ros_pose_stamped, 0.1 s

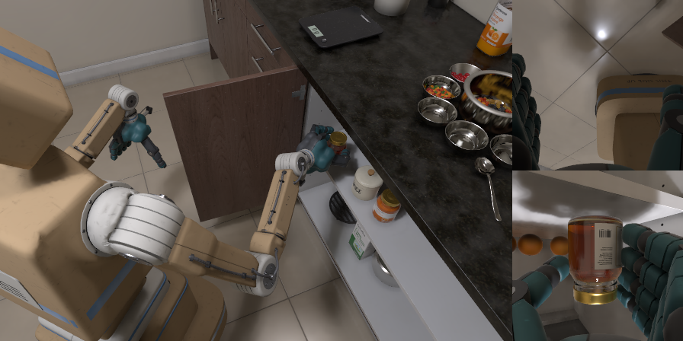R 728 -440 608, 84 -30 -46, 33 94 -1, 59, tips 0 -47 180, 43 38 184, 14 38 184, -14 38 184, -43 38 184. L 504 241 494, -12 0 -99, 0 -100 0, 156, tips 0 97 180, 43 -93 183, 14 -93 183, -14 -93 183, -43 -93 183. Camera -110 -536 1543, 55 26 -80, 40 -92 -2
right_pose: {position: {x: 0.7277, y: -0.4403, z: 0.6075}, orientation: {x: 0.140, y: 0.843, z: -0.090, w: 0.511}}
right_gripper: {position: 0.0590}
right_thumb: {thumb_x: 0.0000, thumb_y: -0.0470, thumb_z: 0.1798}
right_index: {index_x: 0.0427, index_y: 0.0377, index_z: 0.1835}
right_middle: {middle_x: 0.0142, middle_y: 0.0378, middle_z: 0.1836}
right_ring: {ring_x: -0.0142, ring_y: 0.0378, ring_z: 0.1836}
right_little: {little_x: -0.0427, little_y: 0.0377, little_z: 0.1835}
left_pose: {position: {x: 0.5038, y: 0.2412, z: 0.4938}, orientation: {x: 0.998, y: 0.000, z: -0.060, w: 0.000}}
left_gripper: {position: 0.1564}
left_thumb: {thumb_x: 0.0000, thumb_y: 0.0966, thumb_z: 0.1802}
left_index: {index_x: 0.0427, index_y: -0.0934, index_z: 0.1834}
left_middle: {middle_x: 0.0142, middle_y: -0.0934, middle_z: 0.1834}
left_ring: {ring_x: -0.0142, ring_y: -0.0934, ring_z: 0.1834}
left_little: {little_x: -0.0427, little_y: -0.0934, little_z: 0.1834}

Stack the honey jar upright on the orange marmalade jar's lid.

right_pose: {position: {x: 0.7284, y: -0.4394, z: 0.6183}, orientation: {x: 0.140, y: 0.842, z: -0.091, w: 0.513}}
right_gripper: {position: 0.0441}
right_thumb: {thumb_x: 0.0000, thumb_y: -0.0311, thumb_z: 0.1772}
right_index: {index_x: 0.0427, index_y: 0.0303, index_z: 0.1824}
right_middle: {middle_x: 0.0142, middle_y: 0.0303, middle_z: 0.1824}
right_ring: {ring_x: -0.0142, ring_y: 0.0303, ring_z: 0.1824}
right_little: {little_x: -0.0427, little_y: 0.0303, little_z: 0.1824}
left_pose: {position: {x: 0.5035, y: 0.2415, z: 0.4936}, orientation: {x: 0.998, y: 0.000, z: -0.060, w: 0.000}}
